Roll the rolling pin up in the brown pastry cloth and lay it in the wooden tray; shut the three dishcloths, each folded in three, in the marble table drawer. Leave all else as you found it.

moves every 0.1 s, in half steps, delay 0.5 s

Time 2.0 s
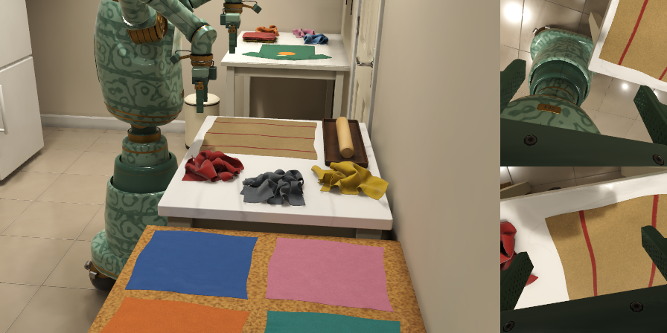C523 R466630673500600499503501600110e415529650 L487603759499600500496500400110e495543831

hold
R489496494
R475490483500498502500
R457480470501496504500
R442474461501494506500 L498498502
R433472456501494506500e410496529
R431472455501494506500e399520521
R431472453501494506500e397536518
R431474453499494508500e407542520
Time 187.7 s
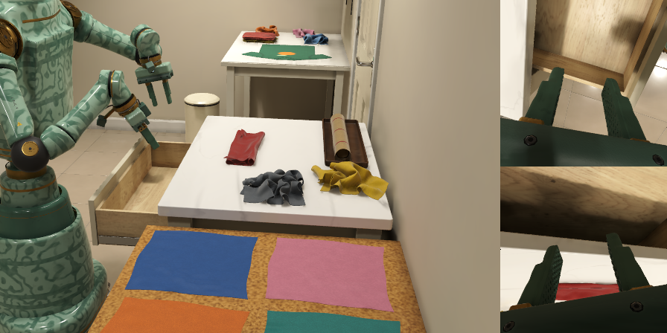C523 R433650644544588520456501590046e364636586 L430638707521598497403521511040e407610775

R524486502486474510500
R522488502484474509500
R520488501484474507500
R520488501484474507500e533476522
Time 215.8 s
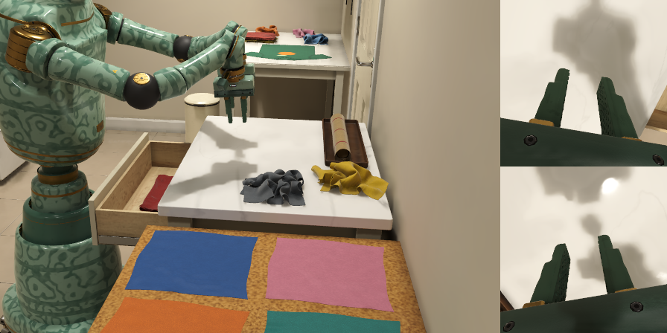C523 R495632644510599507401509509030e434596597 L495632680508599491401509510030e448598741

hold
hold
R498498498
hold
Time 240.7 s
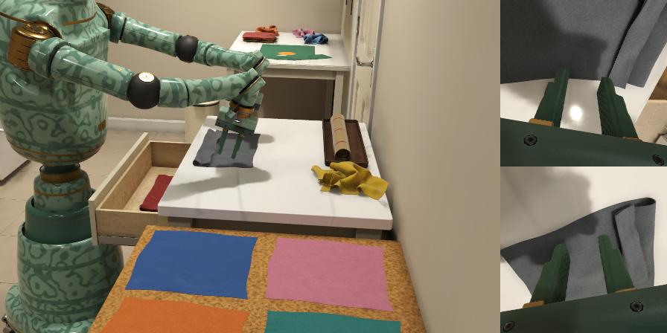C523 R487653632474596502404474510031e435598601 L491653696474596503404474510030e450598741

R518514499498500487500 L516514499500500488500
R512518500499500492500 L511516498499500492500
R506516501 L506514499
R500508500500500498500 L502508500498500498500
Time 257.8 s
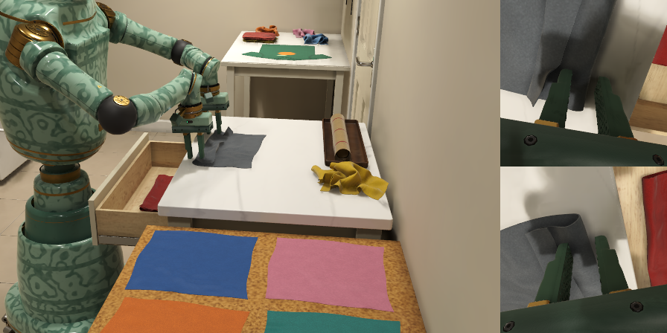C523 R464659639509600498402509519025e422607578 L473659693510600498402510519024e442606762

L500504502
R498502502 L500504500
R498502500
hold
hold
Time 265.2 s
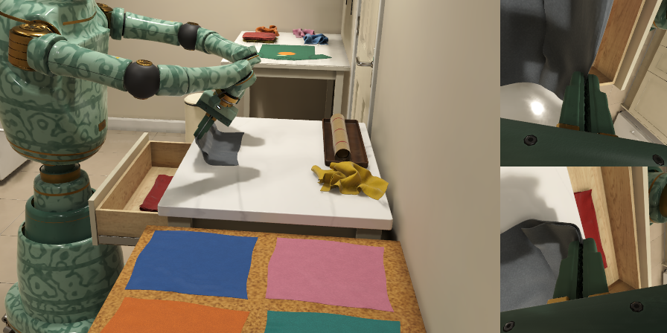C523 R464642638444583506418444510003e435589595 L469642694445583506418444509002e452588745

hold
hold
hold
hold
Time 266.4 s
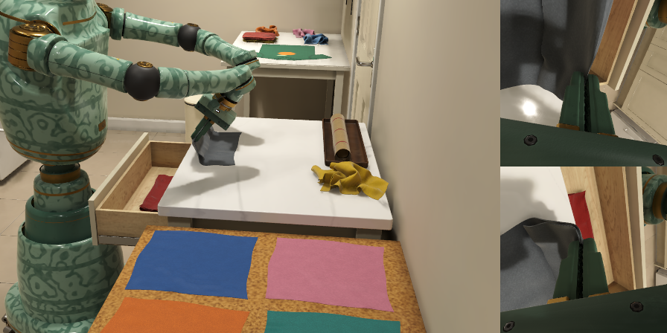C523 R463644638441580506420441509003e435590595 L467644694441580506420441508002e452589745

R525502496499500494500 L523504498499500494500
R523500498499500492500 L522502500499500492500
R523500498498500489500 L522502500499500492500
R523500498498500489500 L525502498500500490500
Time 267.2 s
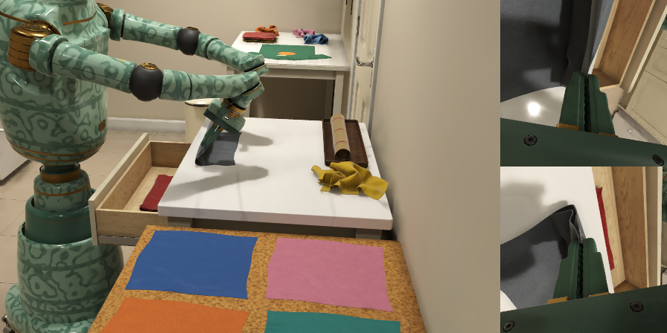C523 R470649638444583506418444509003e437593602 L475647693444582506418443508002e452591738

R506500499501500496500 L506498499
L502498500500500498500
R498498500
hold
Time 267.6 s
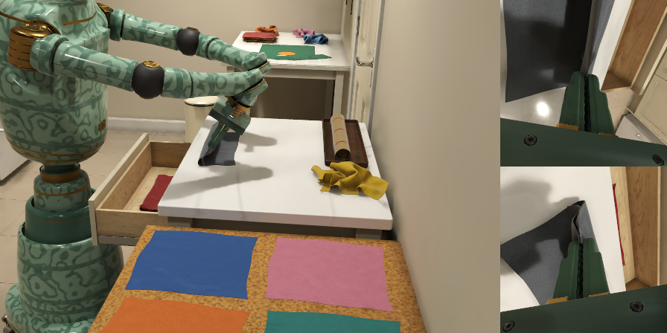C523 R475649637449586505415449509003e437592606 L480648693449586506415448509002e452591735

hold
R506500499498500498500 L504502499500500498500
R513502498499500496500 L511504498499500494500
R519502497499500492500 L515506497499500492500
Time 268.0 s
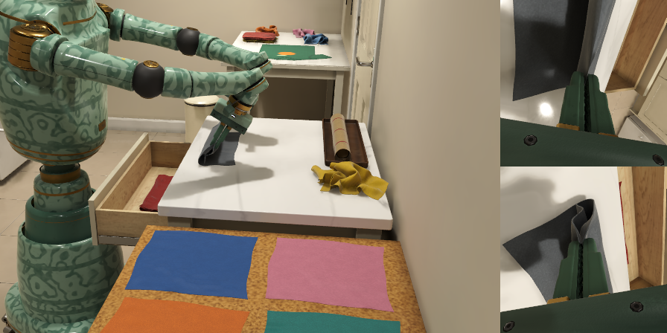C523 R476649637451587505413451509003e437592606 L481648693450587505414450509002e452590735

R523506498500500490500 L519508497498500489500
R525508496498500489500 L521510498498500487500
R525510496498500489500 L520512500500500488500
R523512498498500487500 L521514498500502488500
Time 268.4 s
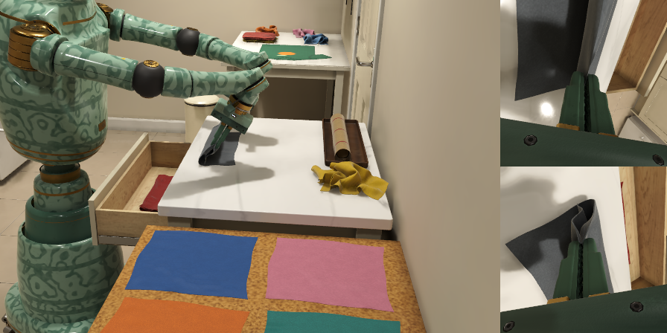C523 R477649637452588505413452509003e437592607 L482648692451587505413451509002e452591734

R521516498498500487500 L519514497498502487500
R517516497500500488500 L514516498498500489500
R510516500500500490500 L508516499500498490500
R504514501499500492500 L504514499499500492500
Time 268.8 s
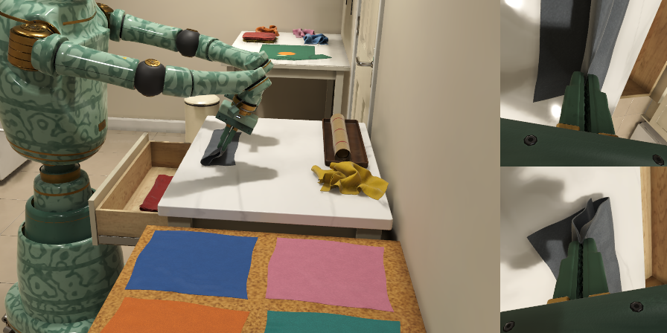C523 R483650636458591504410458510003e438592610 L486651692458591504410458509002e452591733

R500510500 L502510500
R500504500498500498500 L500504502500500498500
hold
hold
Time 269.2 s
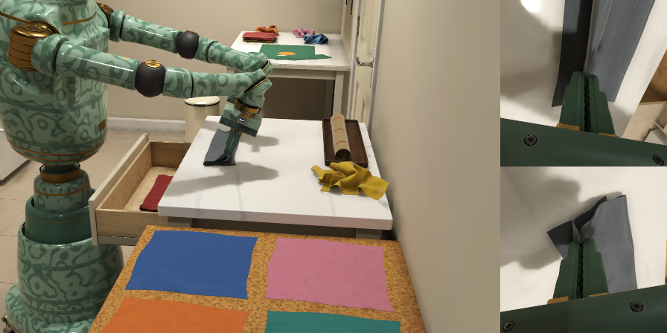C523 R487654636466594503407466510003e438592611 L490654691466594504407466510002e451593733

hold
hold
R502498500502500498511 L502498498498500498510
R506498499501500494519 L508496499499498496519
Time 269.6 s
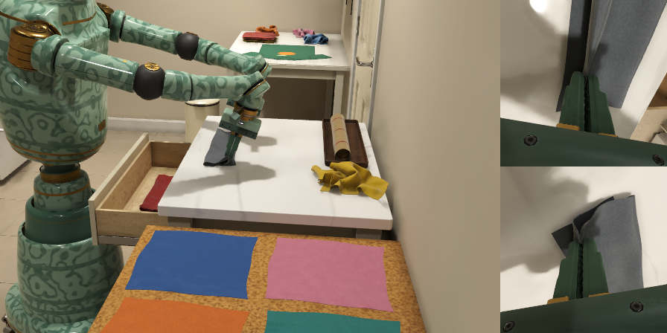C523 R487656636469595502406469510003e437594610 L490656691469595504406469510002e451594734

R513496498499500492500 L512494500499498492500
R514494498500500490506 L514492498498500489506
R512490500500500490500 L513490498498500489500
R508488499500500490504 L507488497500500490504
R502488502499500492500e496506479 L502488498500500490500
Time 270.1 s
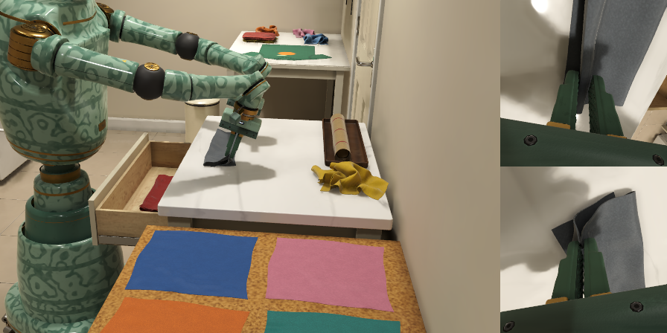C523 R488656636470595503405470510019e437594609 L491656691470595503405470510022e451594734

R497490506499502492503 L498488498499500492503
R496490510499500494500 L494490497499500494500
R494490509499500494500 L492490497499500496500
R492492509 L492492497499500496500
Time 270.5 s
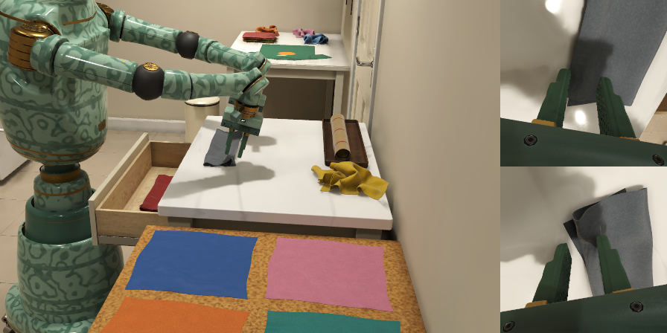C523 R491655635477597503403477510032e437593607 L494655691477597502403477510031e451594736

R493494505500500498500 L494494497
L496496499500500498500
R498498502 L498498500
hold
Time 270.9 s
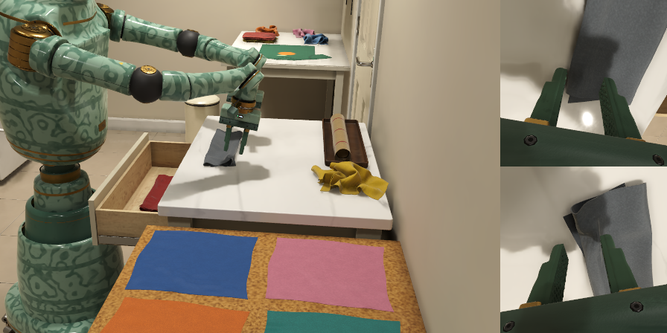C523 R491652637483598502402482510035e436594603 L494652690483598501402483510034e451593740

hold
R497504504500500498503 L496504499500500500503e498510500
R495508507499500496504 L494508499500500498504
R492512509499500494500 L494514499501500494500
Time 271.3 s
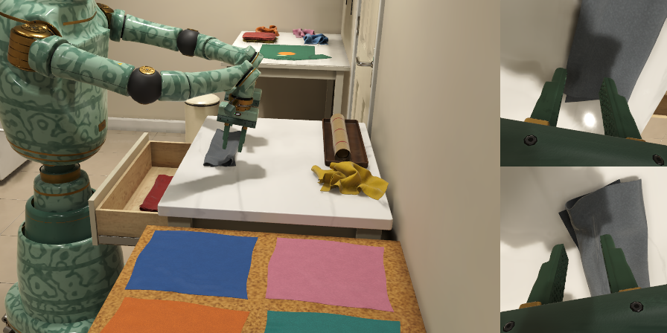C523 R490652638484599502402484510035e436594601 L493651690485599501402485510034e451593742

R492514511499500494500 L496516497499500494500
R495518507499500494500 L496518497499500496500
R499520504 L498518500501500496500
R498520502500500498500 L498518502501500496500
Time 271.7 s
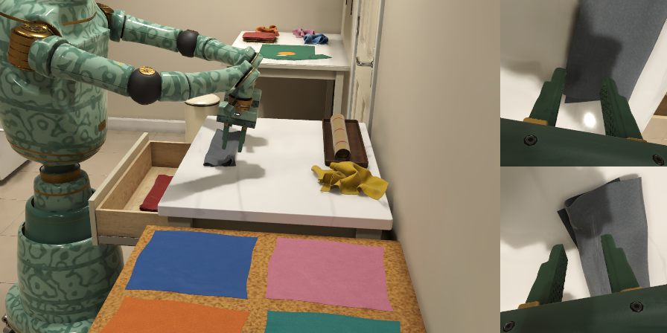C523 R490652638485599502402485510039e436594600 L492652690485599501402485510038e451594742

R498516502500500498500 L498516500
R500512500 L500512502
R500508500500500498500 L500508500500500498500
R500504500 L498504500
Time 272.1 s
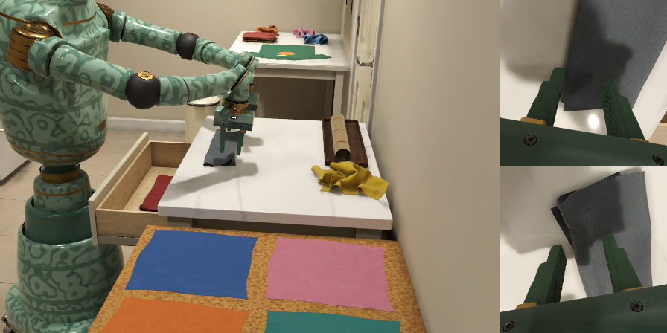C523 R489656640490599501401490510039e435597599 L492656689489599501401489510038e450596743

hold
hold
hold
R498500500 L500500500
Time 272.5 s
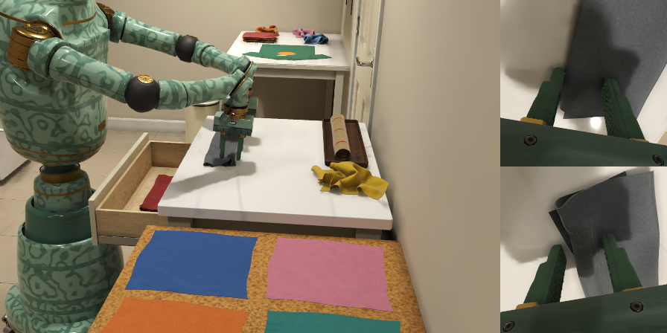C523 R489660640491600501401491510039e434599599 L492659689490600501401490510038e450598744

R498502500 L500502500
R498504500 L498504500
R498506500 L498506500
R498506500 L498506500
R498506502 L498506500
hold
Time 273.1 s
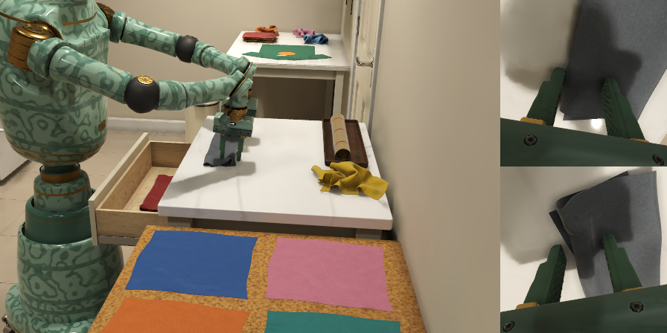C523 R489660640491600501401491510039e434600599 L492660689491600501401491510038e450599744

hold
hold
R498506502500500502496 L496506501500500502496
R496504501
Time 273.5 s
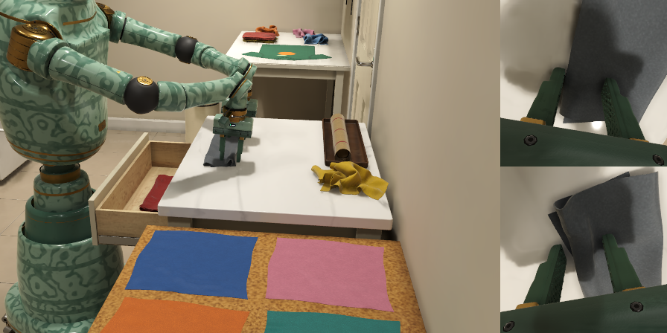C523 R488661640492600501401492510039e434600599 L492661689491600501401491510038e449599744

R494504501502500502496 L494504501500500502496
R492504501 L492506501
R492504501500500502496 L492504501500500502495
R490504500 L489504502
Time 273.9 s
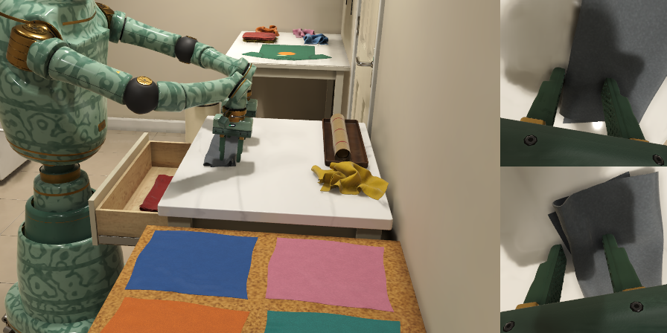C523 R488661640492600501401492510036e434600599 L492661689492600501401492510038e449599744

R489504502500500502494 L489504502502502502495
R490504500
R492502501500500500496 L492504501500500502495
R494504501 L492504501
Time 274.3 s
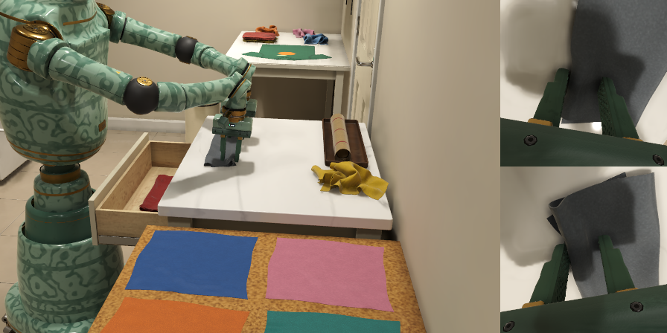C523 R488661640492600501401492510028e434600598 L491661689492600500401492510026e449600745

R494504499500500502495 L494504501502500500495
R494504499 L494504501
R494504499500500500496 L494506501500500500496
R494504499
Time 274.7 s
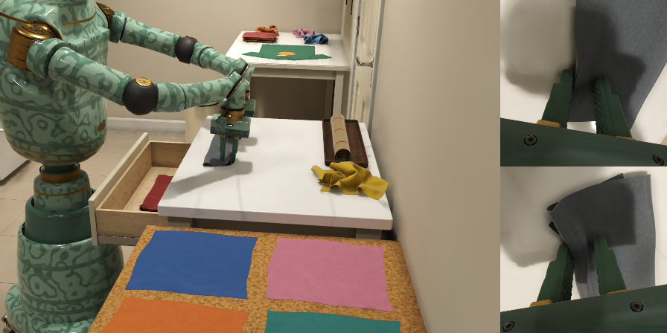C523 R487661640492600501401492511019e433601597 L490661689491600501401491511018e449600745

R494506499500500500497 L493506503500500500497
R494506499 L493504503
R494506497 L495506503
R494504497 L495506503
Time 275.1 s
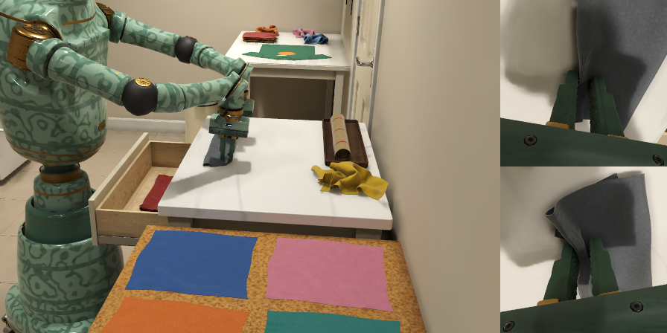C523 R486661641492600501401491511011e433601597 L489661689491600501401491510010e449600746

R494504499 L493506503
L495506503502500500490
R496506497
hold
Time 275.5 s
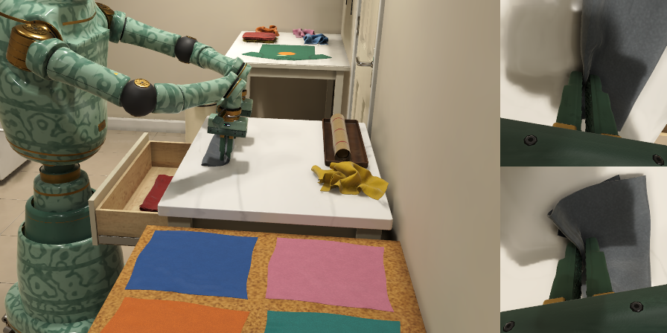C523 R485661641492600502401492511007e433601596 L488661689491600500401491510006e449600747

hold
R498496498 L497496504
R496484497 L497484504
R492472499496498499495 L496472501502500498500
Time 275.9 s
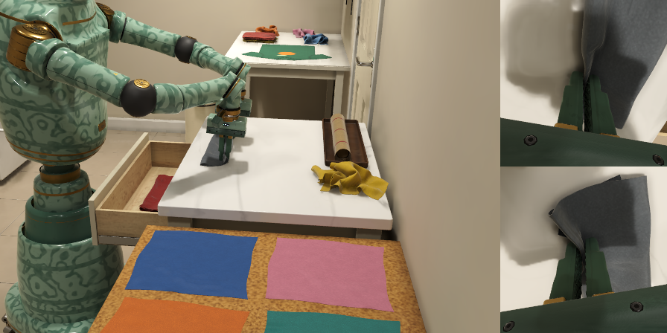C523 R484661641492600502401492511007e432601595 L487661689491600500401491510004e449600748

R489462502496498497500 L492462501501500496500
R486460502 L487458502
R484460501500500498500 L486460502501500496500
R482462501499500496500 L482462501501500496500
R479462502499500496500 L480462500498500498500
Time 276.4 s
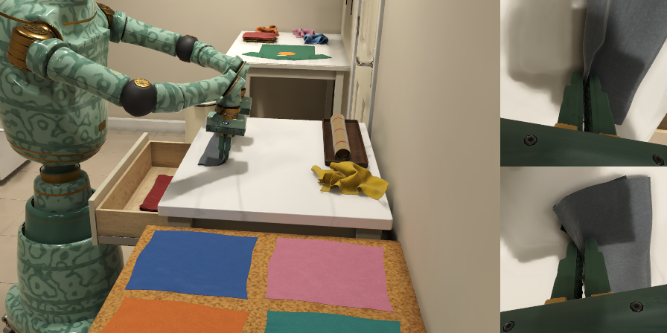C523 R484659641492600501401492511005e432600594 L487659690491600501401491510004e449599748

R479462502501500496500 L477462502498500498500
R479464502500500498500 L479464502501500496500
R479470502498500498500 L480470500501500496500
R479472502 L482472501
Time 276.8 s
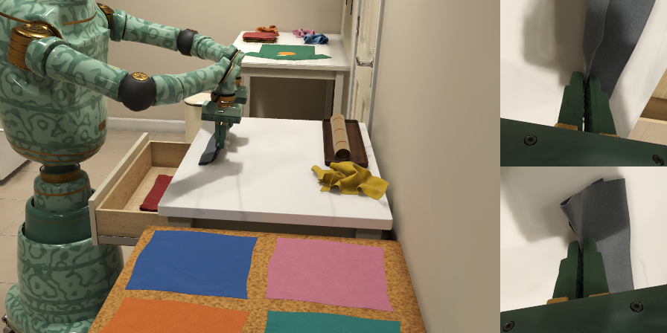C523 R481650641494600500401494510003e433596591 L484650690495600501401495510004e450594751

R484478501500500498500 L484478501500500498500
R490484500500500498500 L487484502
R494492501
L498498500
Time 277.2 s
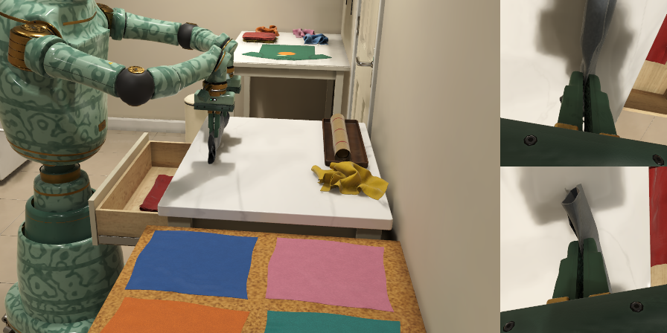C523 R476642642497600499401498510003e432591586 L480642690498600501401498511004e450590756

hold
hold
hold
hold
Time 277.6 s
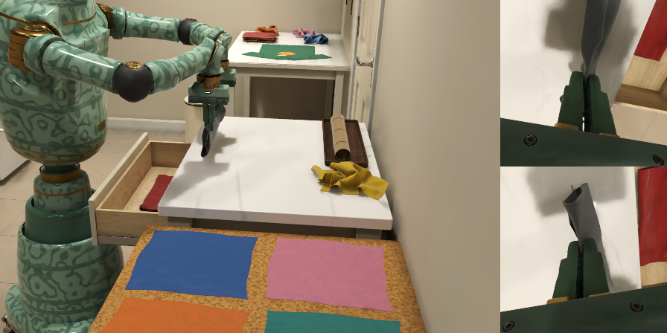C523 R473638642499600499401499510003e432588584 L476638691499600501401499511004e450586758

hold
hold
R487496502500500498500 L489496502498500498500
R475494506501500494500 L477492504499500494500
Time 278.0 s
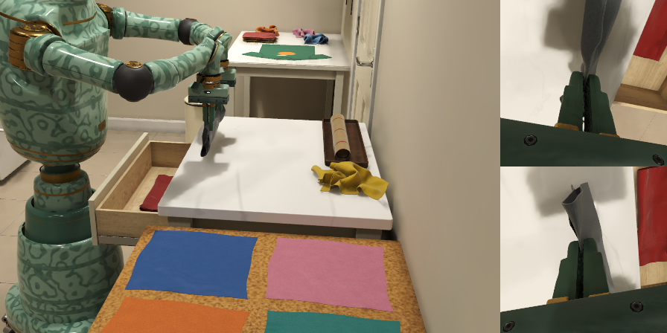C523 R473638642499600499401499510003e432588584 L476638691499600501401499510004e450586758

R464492508499500492500 L464490508499500492500
R456492508499500492500 L456492508497500491500
R456494508499500492500 L454496508497500493500
R456496507499500492500 L456498507499500494500
R456498507499500494500 L456498507499500492500
R456500507499500492500 L457500505499500492500
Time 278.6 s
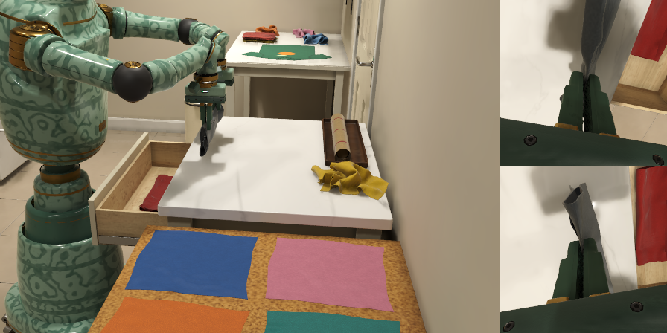C523 R471637643501600500401501510003e431587582 L474637691501600500401501511004e449586760

R456506507499500492500 L457506505499500492500
R457514505499500492500e493514493 L457514505499500492500
R457522505499500494500e493520493 L457522505499500492500
R459526503499500494500e493520495 L459526505499500492500
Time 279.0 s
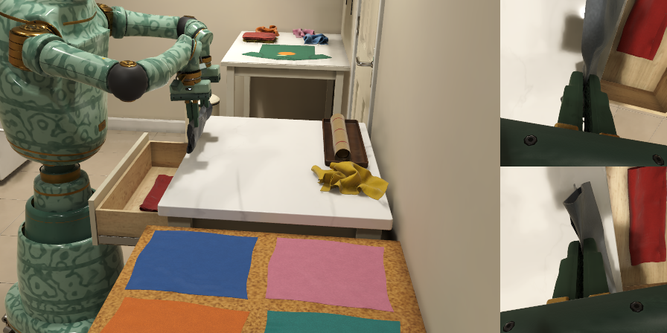C523 R461636645508600499401508510003e429586579 L465636693508600499401508511004e448585765

R465530502499500492500 L465528502499500492500
R471532503499500492500 L471532501499500492500e494532501
R479534502499500492500 L479536502499500492500
R486536502500500490500 L486538502499500492500
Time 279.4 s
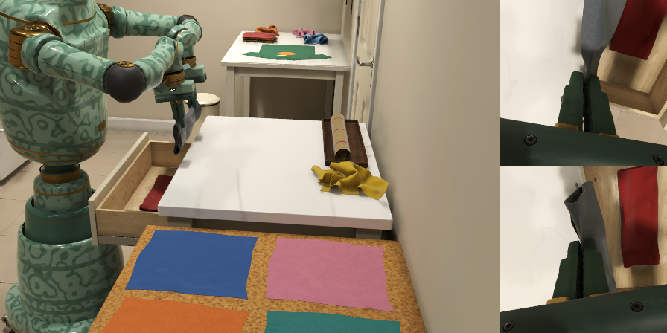C523 R452638646515599498402515510003e428587577 L455638694515599498402515510004e446585768

R487542502500500490500 L487542502500500490500
R489546502500500490500 L490546500498500489500
R492546501500500490500 L494548501498500489500
R496546501498500489500 L496548501500500490500
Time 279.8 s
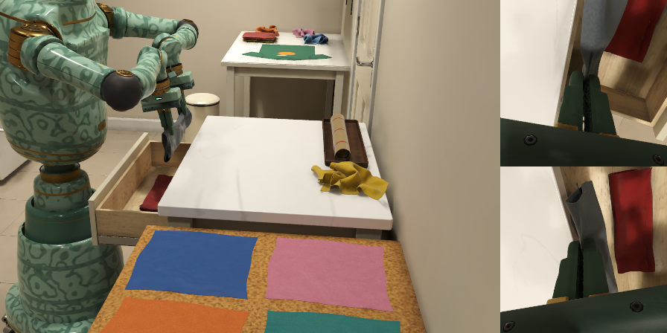C523 R444645647520598498403521510003e426592576 L447644695521598498403521510004e445590768

R500546500498500489500 L498546500500500490500
R502544500500500490500 L502544500500500490500
R502544500499500492500 L502544500499500492500
R502546498499500492500 L502546500499500492500
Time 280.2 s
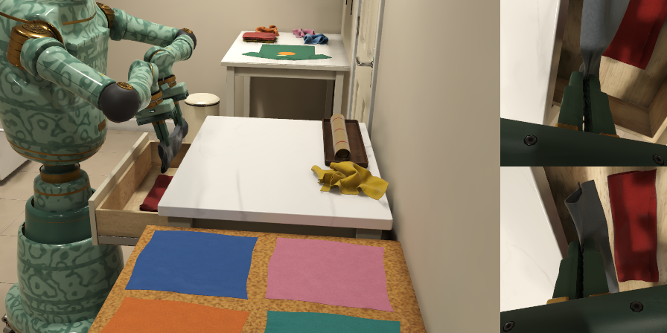C523 R441654647528596497404528510003e424599576 L444654695527596497404528510004e443598768

R504544501499500492500 L504546501497500491500
R502544500499500492500 L502544500497500491500
R500546500 L500544502
R498544500 L498546502
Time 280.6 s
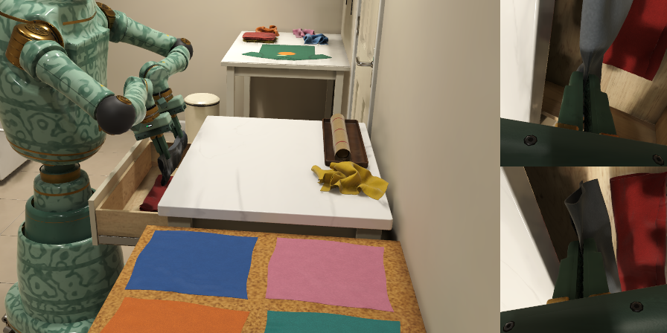C523 R441664647535594496407535510003e421607577 L444664695534594496407535510004e440606768

R492546501501500504500 L492546501501502504500
R483544503503500509500 L484542501501500508500
R475538504502500511500 L475538502500500512500
R469532503502500514500 L471532503502500514500
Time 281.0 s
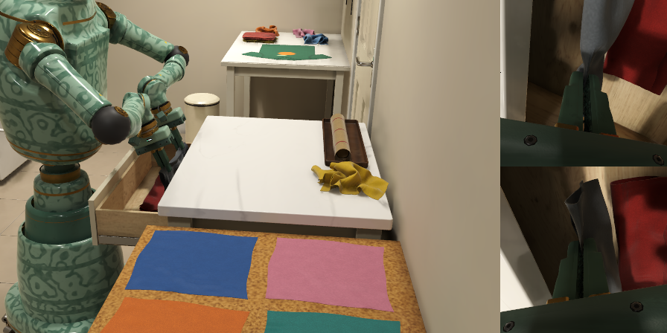C523 R442675647540592495409540510003e417614578 L445675695540591495409540509004e436613768

R467524502501500516500 L467526504503500517500
R467520504501500516500 L465522504501500516500
R469518505503500517500 L469518503501500516500
R471514501503500519500 L473514503501500516500
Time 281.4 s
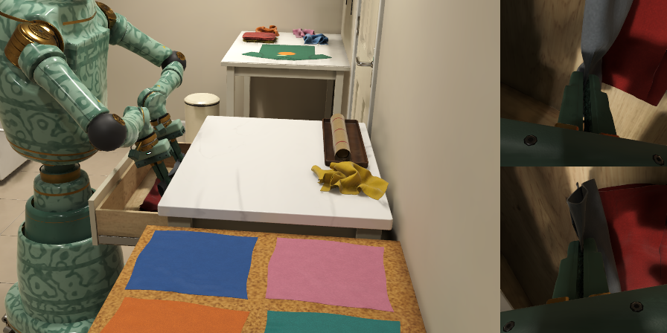C523 R440685647537593496408538510003e415619579 L443685695537593496408538509004e433617768

R478510500501500516500 L477510502501500516500
R484506501502500514500 L482506501502500514500
R487504502500500510500 L488504500502500513500
R492502501501500508500 L492502501501500508500
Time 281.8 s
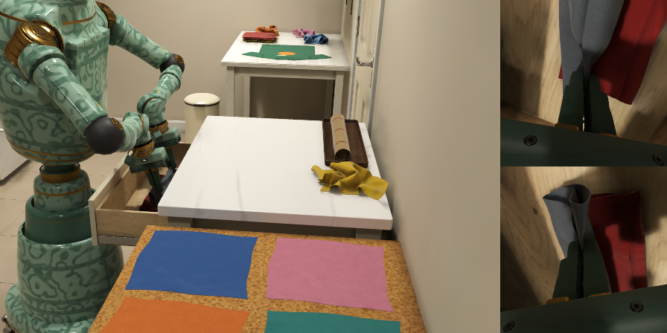C523 R433691648527596497404527510003e413621580 L436691696526596497404526510004e432619767

L496500501
hold
hold
hold
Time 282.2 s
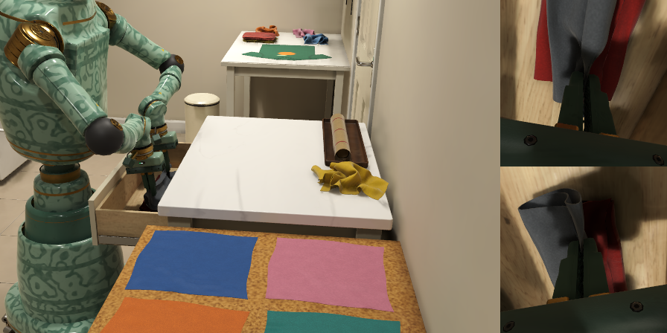C523 R428694648514599499402514510003e413621580 L431694696515599498402515510004e432620767

hold
R500500500 L500500500
hold
L500500500
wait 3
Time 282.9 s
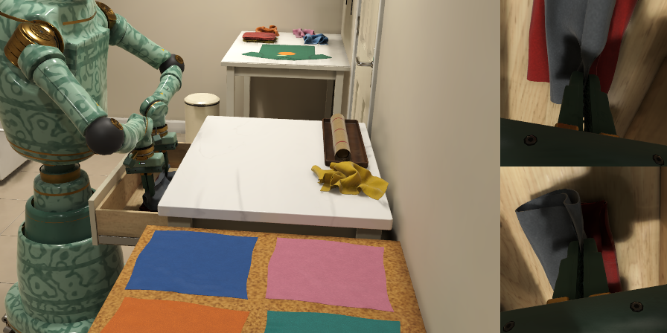C523 R427695648511599499401511511003e413621580 L430694697511599498401511510004e432619767

R496500501499500504510 L496500501501500504510
R492500501501500508513 L491500503503500509512
R490500500502500513500 L489498502502500513500
R487498502502500514505 L487498502502500514505
R486498502501500516500 L487500502503498517500
R484500501501500516500 L486500502503500517500
R484500501501500516500 L484498501501500516500
R481498503501500516500 L482498501501500516500
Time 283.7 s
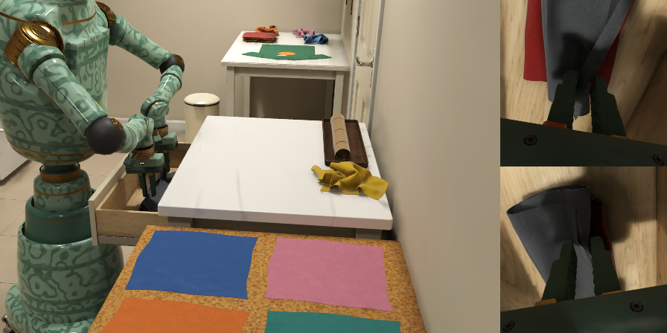C523 R426695649508600499401508511016e413621580 L429695697508600499401508511016e432619767

R477498502501500516500 L477498502501500518500
R477498502501500516503 L475498502501500516503
R479496502501500516500 L479496502501500516500
R484492501502500514503 L484494501502500514500
